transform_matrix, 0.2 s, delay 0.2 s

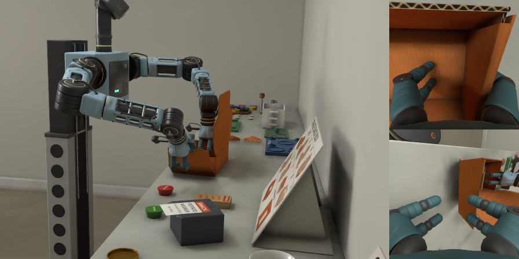R 458 -253 90, 1 71 -70, 1 70 71, 40, tips 19 -28 113, 19 28 113, -19 28 113, -19 -28 113. L 461 87 18, 0 4 -100, 1 100 4, 71, tips 19 44 130, 19 -43 131, -19 -43 131, -19 44 131. Base. Camera 856 -1765 502, -23 95 -19, 97 24 2
right matrix: -1.000 0.012 0.011 0.458 0.016 0.701 0.713 -0.253 0.001 0.713 -0.701 0.090; gripper: 0.040; thumb: 0.019 -0.028 0.113; index: 0.019 0.028 0.113; middle: -0.019 0.028 0.113; ring: -0.019 -0.028 0.113
left matrix: -1.000 0.007 -0.002 0.461 0.007 0.999 0.037 0.087 0.002 0.037 -0.999 0.018; gripper: 0.071; thumb: 0.019 0.044 0.130; index: 0.019 -0.043 0.131; middle: -0.019 -0.043 0.131; ring: -0.019 0.044 0.131
base: 0.000 0.000 0.000

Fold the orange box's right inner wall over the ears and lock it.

right matrix: -1.000 0.011 0.009 0.461 0.014 0.671 0.741 -0.223 0.002 0.741 -0.671 0.047; gripper: 0.029; thumb: 0.019 -0.023 0.110; index: 0.019 0.021 0.109; middle: -0.019 0.021 0.110; ring: -0.019 -0.021 0.110
left matrix: -1.000 0.003 0.001 0.461 0.003 0.997 0.071 0.087 0.000 0.071 -0.998 0.009; gripper: 0.086; thumb: 0.019 0.044 0.131; index: 0.019 -0.058 0.130; middle: -0.019 -0.041 0.131; ring: -0.019 0.044 0.132
